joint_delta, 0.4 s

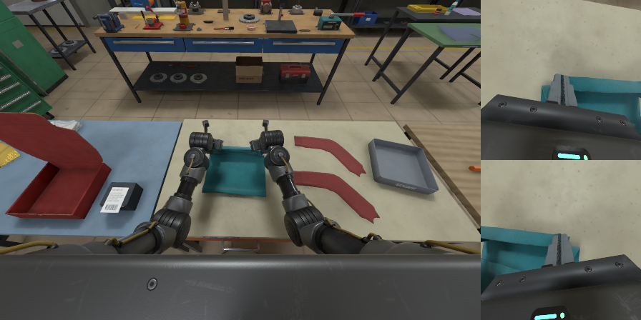R joints 24 -8 -15 83 7 -74 -6, 652 -88 924, 54 15 -83, 27 -96 0, 4. L joints 23 -6 -13 84 7 -70 -4, 663 126 922, 59 -11 -80, -18 -98 0, 4. Torso joints 878. Base. Head 0 55. Camera 123 0 1563, 57 0 -82, 0 -100 0

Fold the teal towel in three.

R434567369666580371562496 L429559403661569372533496 B500500500
